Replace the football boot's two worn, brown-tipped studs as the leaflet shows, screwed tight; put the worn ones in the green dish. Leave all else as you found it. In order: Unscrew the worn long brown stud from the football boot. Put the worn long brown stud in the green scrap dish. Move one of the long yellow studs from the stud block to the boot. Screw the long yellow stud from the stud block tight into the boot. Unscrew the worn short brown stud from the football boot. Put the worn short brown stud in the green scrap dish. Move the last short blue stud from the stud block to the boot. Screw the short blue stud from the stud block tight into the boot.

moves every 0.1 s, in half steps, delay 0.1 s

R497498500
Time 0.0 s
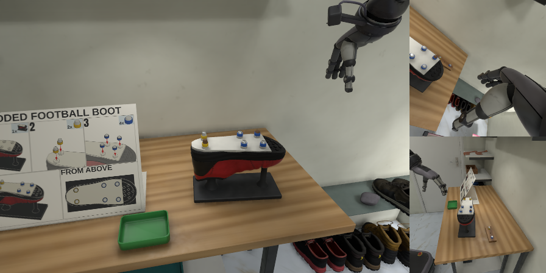C528 R569534377500600500510500600081t513490603i518589604m503590605r489590602e607486290

hold
Ri501500500r500491501
R499500498m501500500r500464495
Ri502500500m502500500r502447472
Rr502458456
Rr502483465
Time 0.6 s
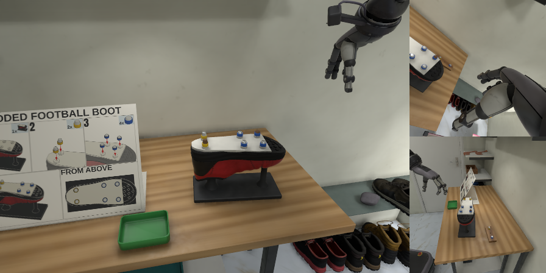C528 R569534377500600500510500600081t513490603i519589604m504590605r489551595e607486290

Rr501497483
Rr500499494
Rr500500495
R497504500
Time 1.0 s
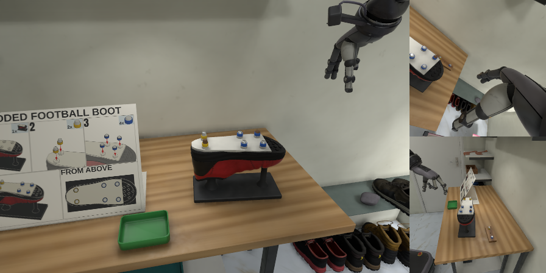C528 R569534377500600500510500600081t513489603i520589604m505590605r492533559e607486290

R497518500e500518500
R497536500e500536500
R499552498e500550500
R499554498e500552500
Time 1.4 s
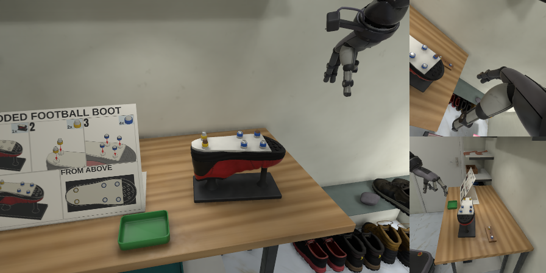C528 R569537377500600500510500600081t513489603i520589604m505590605r492534555e607489290

R499550498e500550500
R499534498e499544498
Re499526498
hold
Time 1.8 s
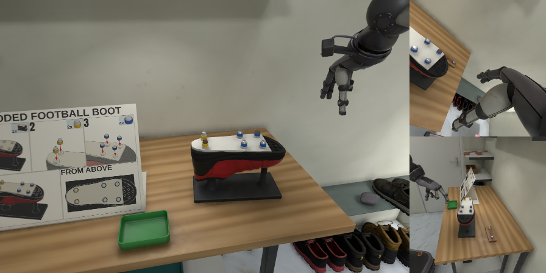C528 R569546377500600500510500600081t513489603i520589604m505590605r492534555e607498290

R496498498
hold
R497500500
hold
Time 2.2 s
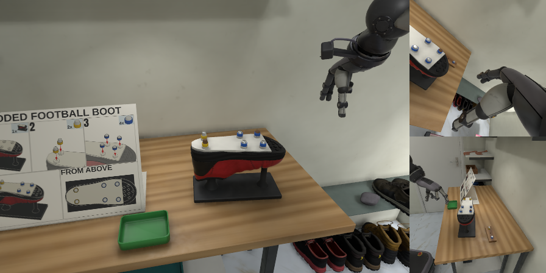C528 R569546377500600500510500600081t513489603i520589604m505590605r492534555e607499290

B500499502
B502497508
B505494518
B508490529
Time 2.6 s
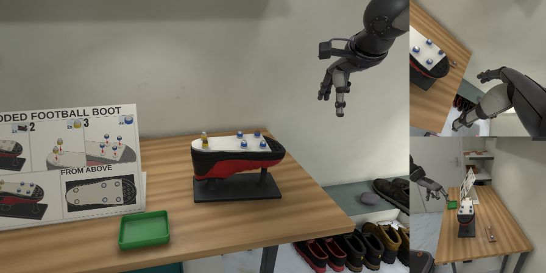C528 R567546378500600500508500600081t513489603i520589604m505590605r492534555e607499291

B510487539
B513484548
B515481556
B517478564
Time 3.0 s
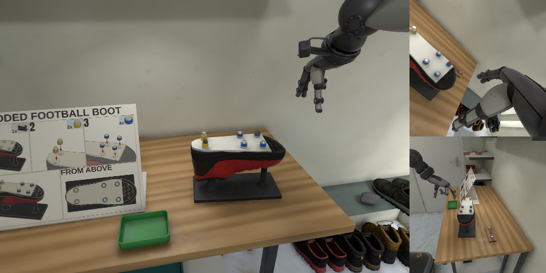C528 R556546384500600500495500600081t513489603i520589604m505590605r492534555e607499301

B519476570
B521475575
B521475578
B521474579
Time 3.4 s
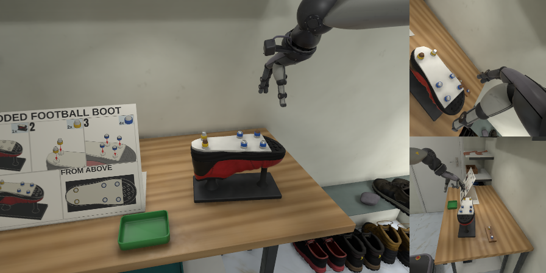C528 R537546392500600500474500597081t513489603i520589604m505590605r492534555e604499321

B522474579
B522474578
B520475575
B519477570
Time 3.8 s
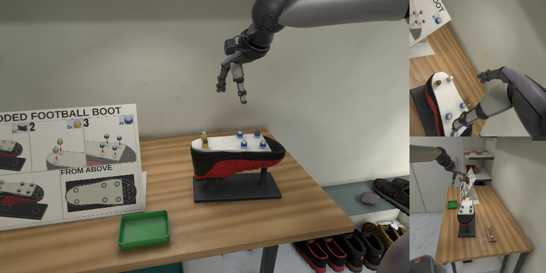C528 R513546395500600500452500588081t513489603i520589604m505590605r492534555e595499342

B518479565
B516481558
B513483549
B510486540
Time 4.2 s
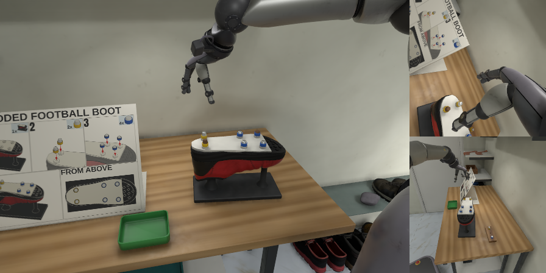C528 R494547394500600500436500577081t513489603i520589604m505590605r492534555e584499358

B507489530
B505493520
B502497509
hold
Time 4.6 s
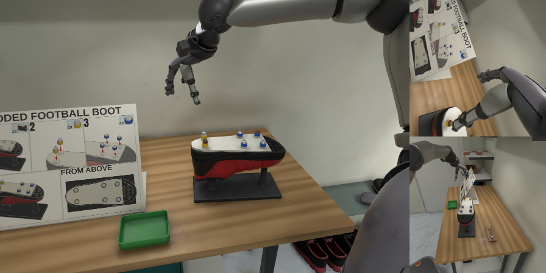C528 R486547392500600500430500572081t513489603i520589604m505590605r492534555e578499364

hold
hold
hold
hold
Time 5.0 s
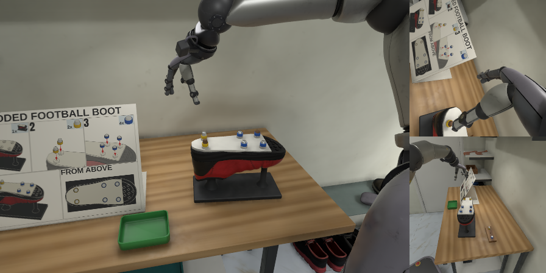C528 R486546392500600500430500572081t513489603i520589604m505590605r492534555e578499365

hold
hold
R504506499500518500500t500506501i500491501m500493500
R508514501500536500500t500512501i500485501m500488500
R514524505500560500500t500513501i500487500m500488500
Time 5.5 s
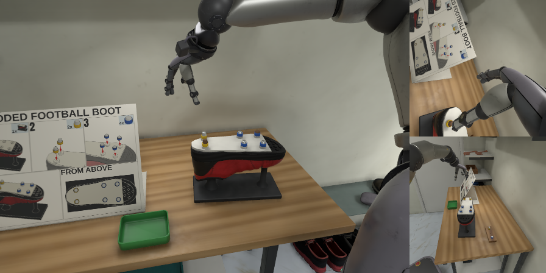C528 R487547392500600500432500573081t513491604i520586605m505588605r492534555e578498364

R519532506500578500500t500512500i500489500m500488500
R522536509502590499500t500512500i500488500m500488500e442488446
R522538509502594499500t500513500i500488500m500488500e435498453
R522538509502594499500t500512500i500495500m500488500e430508462
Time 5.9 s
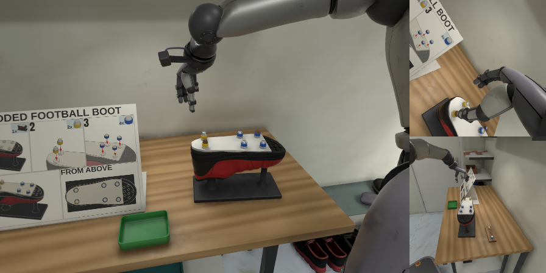C528 R490552393500600499469501595051t513507605i520568605m505571605r492534555e571495355

R522538509502594499500t500505500i500495500m500495500e430516470
R522538509502594499500t500503500m500495500e430526480
R522540509500594500500t500499500i500499500m500499500e431534491
R522540509500594500500t501510498i500495499m500494498r500500499e436542500
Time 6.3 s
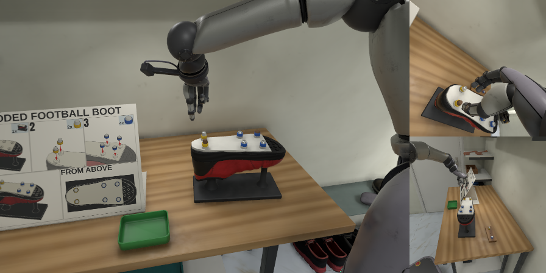C528 R494559395500600500527500596032t513517605i520560605m505561605r492534555e558497350

R520540507500594500500t500503500i500499500m500499500r500500501e440546510
R520540507502594499500t500508498i500496499m500496499r500500499e443552517
R519540506502592499500t499497501i500501501m500502501r500500501e449556525
R515540504502586499500i500502500
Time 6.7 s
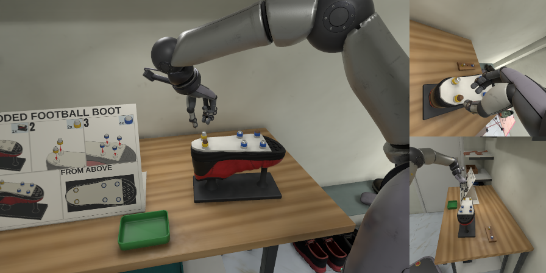C528 R498566397500600500576501565023t513522604i520558605m505558605r492534555e547505351

R511536504500578500500
R507528502500562500500i500501500
R504520499500544500500
R502510496500524500500
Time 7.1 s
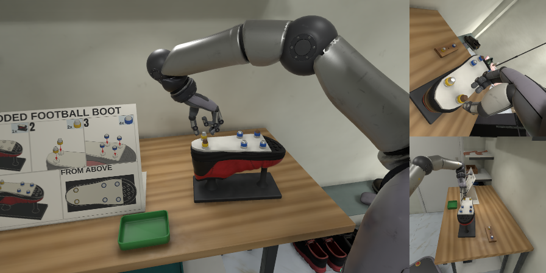C528 R500573398500600500598500521028t512520605i520559605m505559605r492534556e541515356

R500504497
hold
hold
R502498499500500500500
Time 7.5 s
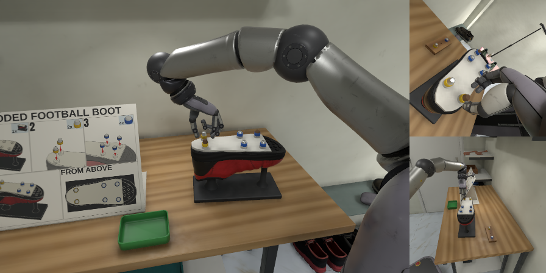C528 R500575398500600500599500511028t512519605i520559605m505559605r491534556e539517357

R500498497
hold
R500504497
R499514498
R499522498
R499526498
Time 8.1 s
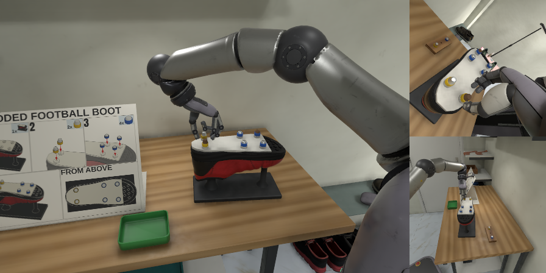C528 R500577398500600500599500510028t512519605i520559605m505559605r491534556e539518357

R499522498
R500516497
R500510497
hold
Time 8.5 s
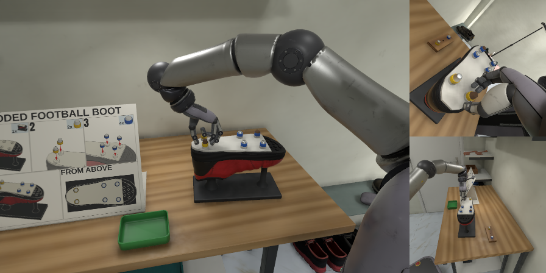C528 R499580398500600500599500511028t512519605i520559605m505559605r491534556e538519358

hold
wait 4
R502496496
hold
hold
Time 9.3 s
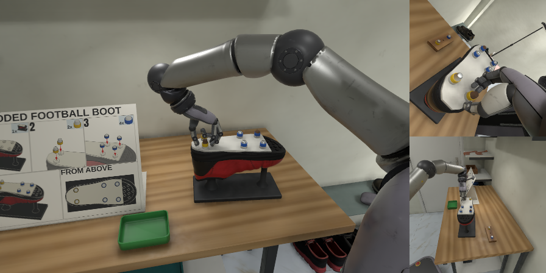C528 R500581398500600500599500511028t512519605i520559605m505559605r491534556e538519358

hold
hold
Rt500507500i500491500m500491500
Ri500490500m500490500
Rt500507500i500494500m500494500
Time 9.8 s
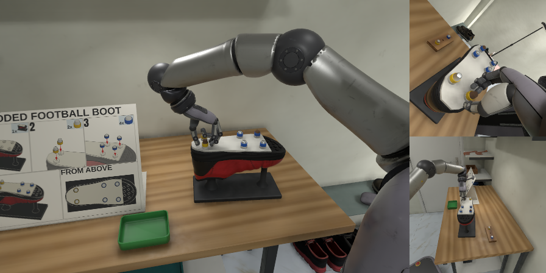C528 R500580398500600500599500511020t512522605i520555606m505555606r491534556e539519358

Ri500498499
Rt501508497i499495498m500496498r500500499
Rt502519492i498490496m500491495r500500497
Rt503526488i498486495m499487493
Ri498486495m499486493r500500497
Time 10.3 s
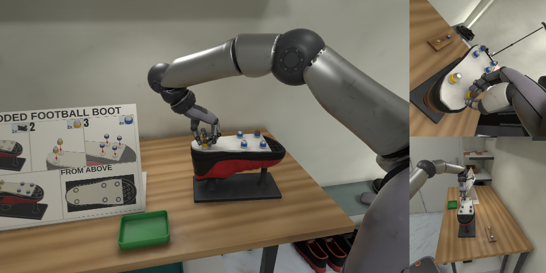C528 R500581398500600500599500511011t512528604i520551605m505551605r491534555e539519358

R500498497500484500500t504526488
R500498497500458500500r500500498
R500498497500434500500r500500498e524456482
R500498497500420500500t502524490r500500498
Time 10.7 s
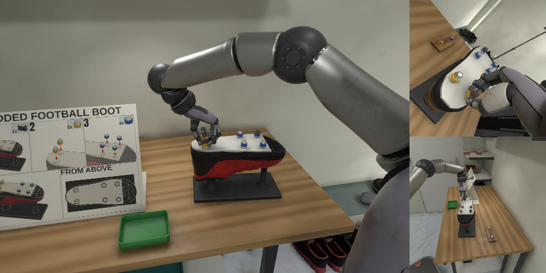C528 R500581398500600500598500520009t513529604i521550605m505551605r492534552e539517356

R500498500500416500500t500522490m500489494r500500498
R500498500500416500500t497521491i496487495m500490495r500501498
R500498500501416502500t495519492i497488495m500492496r500501498e548452487
R498498501501416502500t493517493m500494497
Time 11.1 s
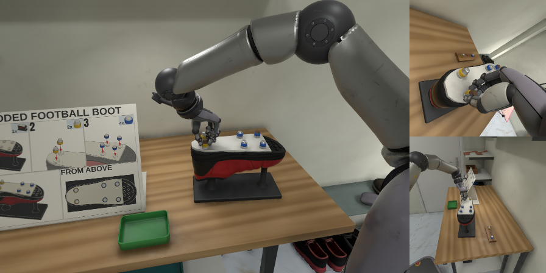C528 R500581397500600500577500564008t519529604i521551606m505548604r492534549e545508353

R497498500500416500500t491517493r500501499
R497498500500416500500i497488496m501496498r500501499e559466506
R499500498500416500500t492517493m500493497r500501499
R503500498500416500500t497519492m500490495
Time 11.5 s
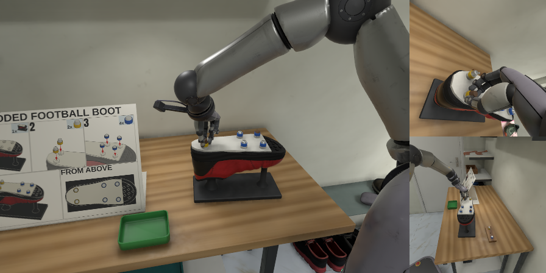C528 R500580397500600500535500594009t513529604i521550605m505550605r491536547e555501352

R505500496500432500500t501518493
R505500496500460500500
hold
hold
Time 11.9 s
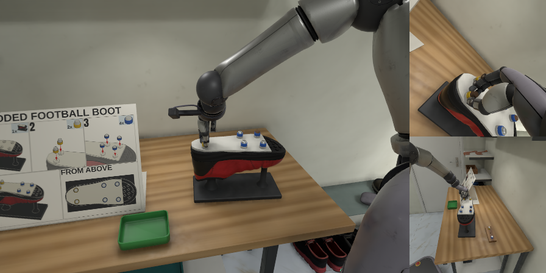C528 R500580397500600500492500600009t511529604i520550605m505552605r491536547e564497354

hold
R503500498500476500500e523498518
R503500498500446500500t501515495i498490497m500490496
R504500499499414498500t501514495i499491496m500491496
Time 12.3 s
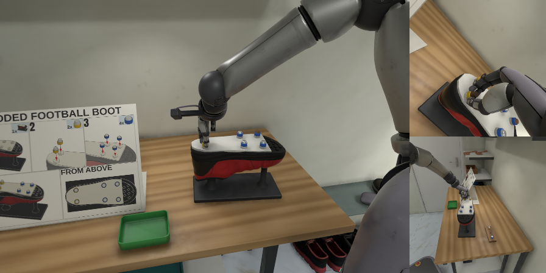C528 R500580397500600500487500599009t511529604i520550605m505552605r491536547e565497354

R504500499499396498500t501513496i499492497
R504500499500386500500t501512496e606544596
R503500498498384501500e613580618
R502502499498388501500t502511496i498493497
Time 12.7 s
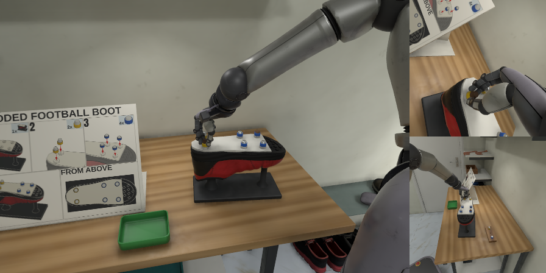C528 R500580397501600500434500575010t510529604i521549605m506552605r491536547e580499365

R503502500498392501500m499492496
R503500500500392500500i498494498m499491497
R503500500500388500500
R503500500500384500500
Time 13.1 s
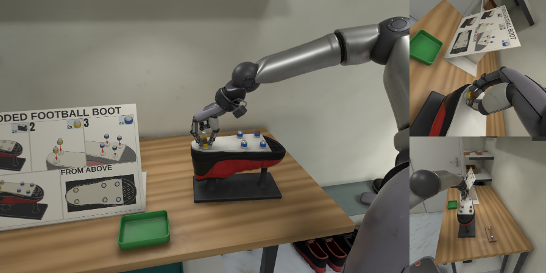C528 R500581397501600500401501516010t511528604i520549605m505551605r491536547e594518384

R503502500498380501500
R503502500498378501500e433562524
R503502500498376501500
R500502500500376500500
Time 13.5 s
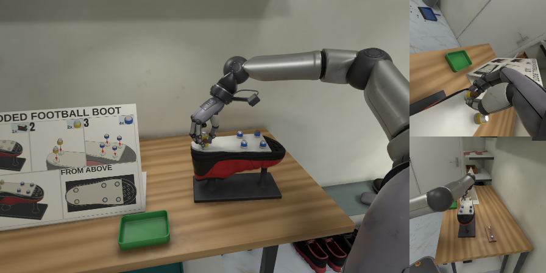C528 R500580398500600500415501447010t512528604i520550605m504551606r491536547e589532391

R500502500500378500500
R502502499499400498500
R500502497499440498500
hold
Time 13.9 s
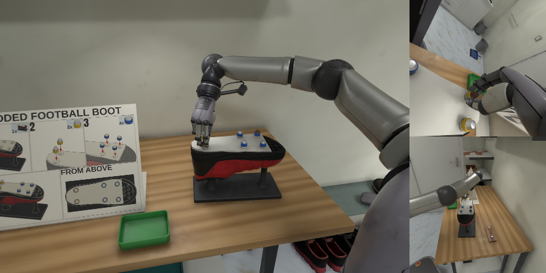C528 R500580398499600500472499404010t512528604i520550605m504551606r491536547e571538391

hold
hold
R502500499503504498500t501509497i499495498m500495497
R502500499503510498500t500503499i500498499m500498499
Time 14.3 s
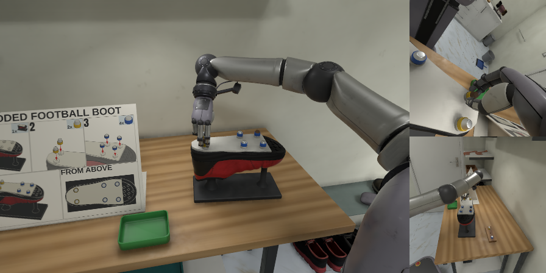C528 R500580398499600499483499402010t512528604i520550605m504550605r491536547e568538390

R502500499502526499500t500499500i500501500m500501500
R502500499502546499500t500498500i500502500m500502500e547498513
R502500499500576500500t500497500i500504500m500503500
R500500497500602500500t500497500i500504500m500503500
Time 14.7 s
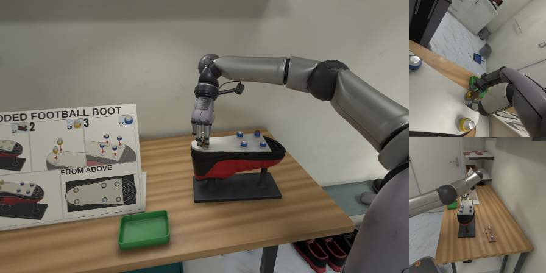C528 R500581398500600500464500407014t512526604i520552605m504553605r491536547e575537392

R500498497500618500500t500498500m500502500
R501498494500622500500
R498496494500624503500e580454483
R498496494500622503500
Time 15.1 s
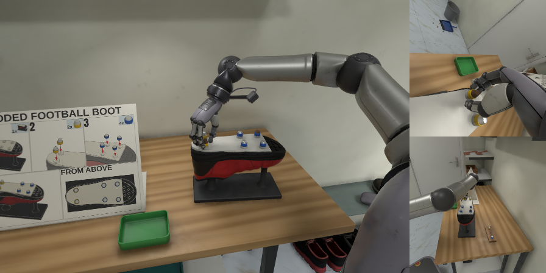C528 R501581398501600501417501445020t512524604i520555605m504555605r491536547e588533392

R497496492500618503500i500501500m500501500
R497498492500614503500t501499500r500499504
R496498495500612503500m501501500r500498505
R499498498498612501500t501499501r500498506
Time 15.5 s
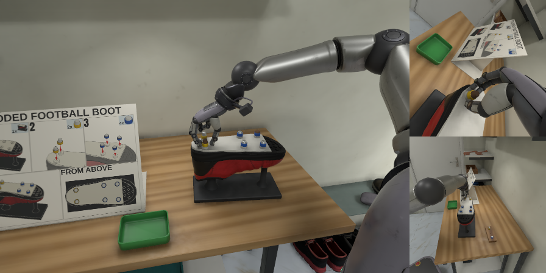C528 R500581397501600500401501515021t512523604i520556605m504556605r492536548e594519384

R500496500500614500500r500499504
R500496500500620500500r500500503
R498496501503624500500r500500502e387452387
R497498500503626500500
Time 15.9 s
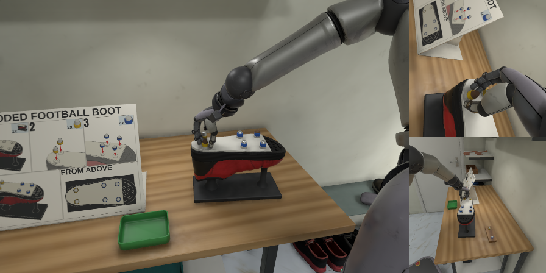C528 R500581397501600499434501575022t513522605i520556605m505557605r492534554e578498364

R497498500501626502500
R496500498501624502500e403522457
R498500497500624500500
R498500497500624500500
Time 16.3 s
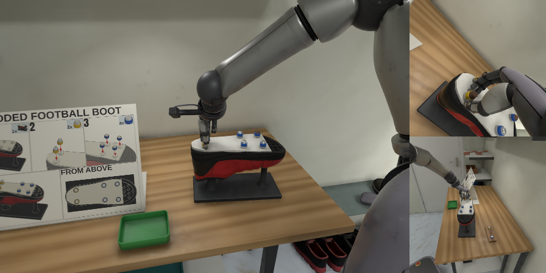C528 R500581398500600500505500600022t513522605i520556605m505557605r492534555e560497351

R499500498500624500500e421558504
R499500498500622500500
R500500497499622498500
R502500499499622498500
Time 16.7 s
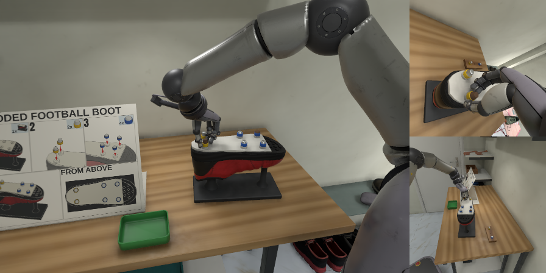C528 R500581398499600500573501568022t513522605i520556605m505557605r492534555e545507350

R500500497499600498500
R500498497499558498500
R502498499
hold
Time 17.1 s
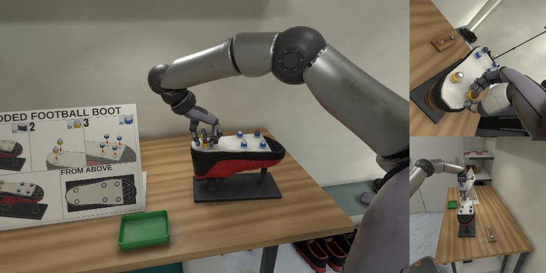C528 R500581398500600499599500511022t513522605i520556605m505557605r492534555e537519356

hold
hold
Rt500506500i500495500m500495500
hold
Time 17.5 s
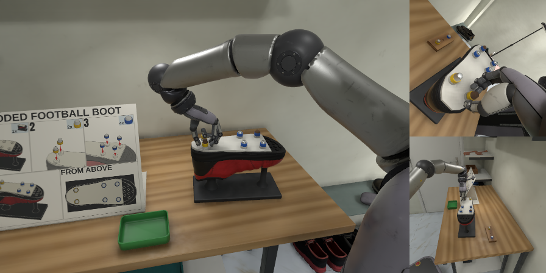C528 R500581398500600499599500511022t513523605i520556605m505556605r492534555e537519356

R500498497t500506500i500495500m500495500
Rt500502499i500499500m500499499
Rt500507497i499498499m500497498r500500499
Rt501512495i499496498m500495497r500500497
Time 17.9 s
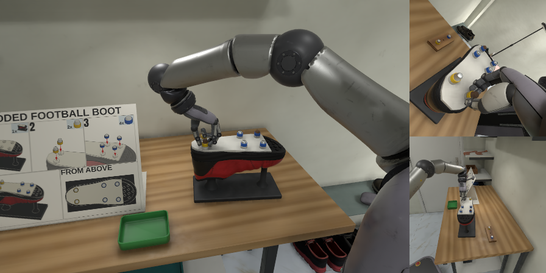C528 R500581398500600499599500511014t513526605i520552605m505553605r492534555e537519356

Rt501514495i499495498m500494497
Rt501513496r500500498
R502496499502492499500t500508498i500497499m499496499r500500498e507494502
R502496499503474500500r500500498
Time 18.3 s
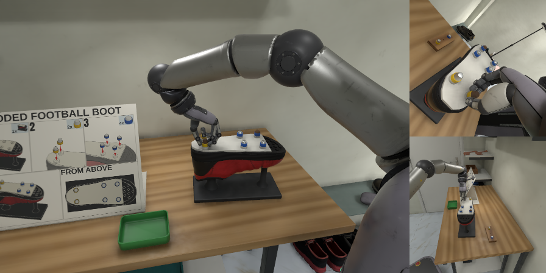C528 R500581398500600499599500511011t513528604i520551605m506552605r492534552e537519356

R502496499501446502500r500500498
R502498496500414500500r500500498
R502498496500390500500e547430465
R502498496500378500500r500501498
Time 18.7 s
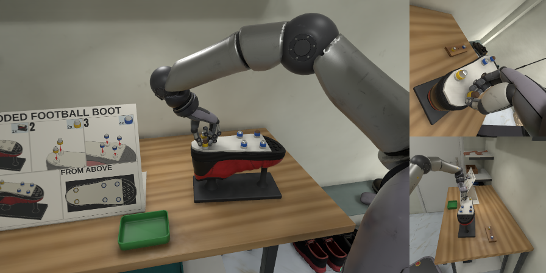C528 R500581398500600500589500547011t513528604i520550604m504552605r492534549e540513353

R503496498500374500500t500510497
R503496498500374500500t500512496i499497499m501495498e581440495
R503498498500374500500t499513496i499496499r500501499
R503498498500374500500e595462527
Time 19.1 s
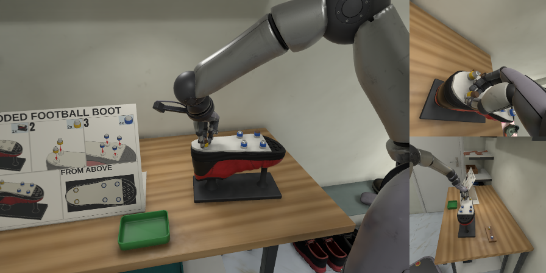C528 R500581398500600500531500595011t514528604i520550604m505551605r492535548e552501349

R503498498500376500500r500501499
R502498499498376501500
R502498499498376501500t498512496e613514588
R502498499498378501500
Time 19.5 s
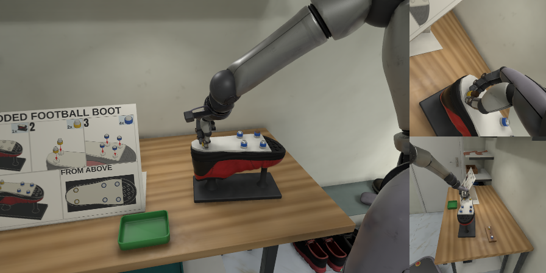C528 R500581397501600500455501590010t514529604i520551605m506552605r492536547e568496355

R502498499500382503500
R502498499501386502500t499509497i499496499e609616633
R501498502501388502500t499507498i499498499m499495498
R502498503500388500500
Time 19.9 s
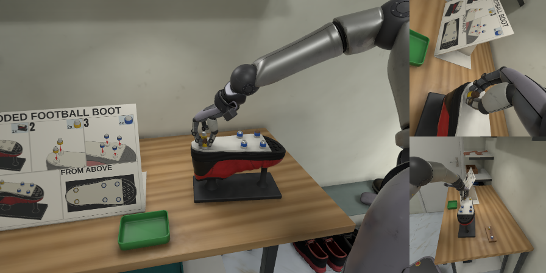C528 R500581397501600500407501537011t512529604i520550605m506553605r492536547e589507376

R501498502500386500500m500495498
R501498502500382500500t499509497i500497499
R501498502498378501500t499511497i500496499m500494498
R500498500498374501500t499512496i499495499m500493497
